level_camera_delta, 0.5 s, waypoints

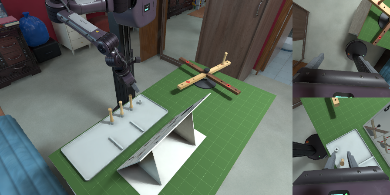R -58 606 757, 40 90 17, 39 0 -92, 36. L 394 400 1461, 0 100 0, -49 0 -87, 110. Base. Camera 761, 0 67 75, 100 0 0

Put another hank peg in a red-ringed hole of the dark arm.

R470520487500500500500 L500500500500500500500 B500500500
